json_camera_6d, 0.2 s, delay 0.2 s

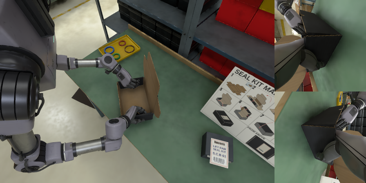R 26 147 857, 78 29 55, -17 -75 64, 4, tips 14 37 124, 21 56 124, 5 55 123, -11 54 120, -30 54 109. L -14 -49 983, 73 16 67, -24 -85 46, 4, tips 12 -37 124, 21 -55 124, 5 -56 124, -12 -55 121, -29 -54 109. Base. Camera 841, -6 -52 -85
{"right": {"position": [0.026, 0.147, 0.857], "rotation": [-0.600, 0.593, 0.537, -0.167, -0.749, 0.641], "gripper": 0.004, "thumb": [0.014, 0.037, 0.124], "index": [0.021, 0.056, 0.124], "middle": [0.005, 0.055, 0.123], "ring": [-0.011, 0.054, 0.120], "little": [-0.030, 0.054, 0.109]}, "left": {"position": [-0.014, -0.049, 0.983], "rotation": [-0.640, 0.498, 0.586, -0.240, -0.853, 0.464], "gripper": 0.004, "thumb": [0.012, -0.037, 0.124], "index": [0.021, -0.055, 0.124], "middle": [0.005, -0.056, 0.124], "ring": [-0.012, -0.055, 0.121], "little": [-0.029, -0.054, 0.109]}, "base": [0.000, 0.000, 0.000]}

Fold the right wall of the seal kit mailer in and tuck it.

{"right": {"position": [0.026, 0.149, 0.862], "rotation": [-0.601, 0.567, 0.563, -0.169, -0.779, 0.603], "gripper": 0.000, "thumb": [0.017, 0.065, 0.111], "index": [0.020, 0.044, 0.119], "middle": [0.005, 0.053, 0.122], "ring": [-0.011, 0.053, 0.121], "little": [-0.030, 0.054, 0.109]}, "left": {"position": [-0.014, -0.048, 0.984], "rotation": [-0.636, 0.499, 0.589, -0.239, -0.853, 0.465], "gripper": 0.000, "thumb": [0.017, -0.069, 0.108], "index": [0.020, -0.041, 0.118], "middle": [0.005, -0.050, 0.121], "ring": [-0.012, -0.050, 0.120], "little": [-0.030, -0.052, 0.108]}, "base": [0.000, 0.000, 0.000]}
